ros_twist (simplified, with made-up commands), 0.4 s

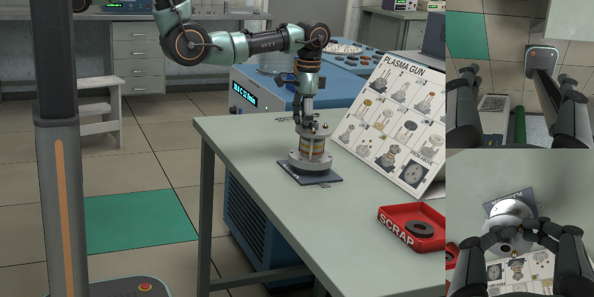R 486 -277 120, 1 0 -100, 28 96 0, 7, tips 0 -12 129, 12 12 130, -12 12 130. L 276 291 225, 0 0 -100, 0 -100 0, 126, tips 0 75 145, 12 -74 147, -12 -74 147. Base. Camera -148 -1393 554, 32 87 -37, 94 -33 4

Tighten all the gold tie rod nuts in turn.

right_twist: {linear: {x: 0.001, y: 0.000, z: 0.000}, angular: {x: 0.00, y: 0.00, z: 0.00}}
right_gripper: {position: 0.002}
right_thumb: {thumb_x: 0.000, thumb_y: -0.008, thumb_z: -0.001}
right_index: {index_x: 0.000, index_y: -0.016, index_z: -0.002}
right_middle: {middle_x: 0.000, middle_y: -0.016, middle_z: -0.002}
left_twist: {linear: {x: 0.001, y: 0.000, z: 0.000}, angular: {x: 0.00, y: 0.00, z: 0.00}}
left_gripper: {position: 0.126}
left_thumb: {thumb_x: 0.000, thumb_y: 0.000, thumb_z: 0.000}
left_index: {index_x: 0.000, index_y: 0.000, index_z: 0.000}
left_middle: {middle_x: 0.000, middle_y: 0.000, middle_z: 0.000}
cmd_vel: {linear: {x: 0.000, y: 0.000}, angular: {z: 0.002}}
